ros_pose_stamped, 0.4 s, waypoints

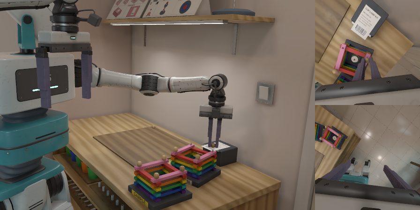R 356 -110 405, 0 0 -100, 0 -100 0, 128. L 557 490 138, -1 0 -100, 95 31 0, 17. Base. Camera 925 -667 572, -47 85 -23, 87 49 3
right_pose: {position: {x: 0.3561, y: -0.1100, z: 0.4054}, orientation: {x: -1.000, y: 0.000, z: 0.000, w: 0.001}}
right_gripper: {position: 0.1280}
left_pose: {position: {x: 0.5566, y: 0.4901, z: 0.1379}, orientation: {x: -0.588, y: -0.809, z: 0.000, w: 0.004}}
left_gripper: {position: 0.0170}
base: {forward: 0.0000, left: 0.0000, turn_left: 0.000}

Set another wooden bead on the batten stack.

right_pose: {position: {x: 0.3561, y: -0.1098, z: 0.4054}, orientation: {x: -1.000, y: 0.000, z: 0.000, w: 0.000}}
left_pose: {position: {x: 0.5555, y: 0.4937, z: 0.1203}, orientation: {x: -0.588, y: -0.809, z: -0.004, w: 0.000}}
left_gripper: {position: 0.0000}
